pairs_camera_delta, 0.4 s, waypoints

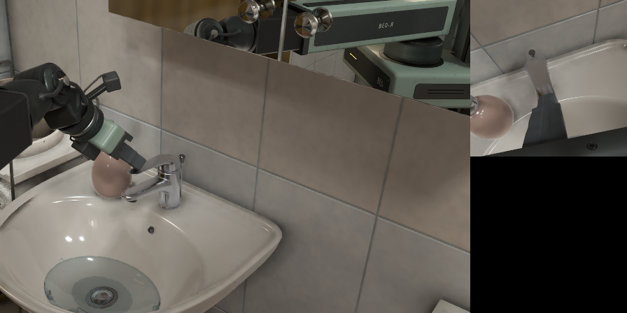R -181 8 1084, 41 42 81, 74 36 -57, 0. Camera 1513, 7 -88 -47

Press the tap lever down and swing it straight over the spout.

position x=-3 y=+0 z=+4 rotation rx=-0.5 ry=-0.4 rz=-0.3
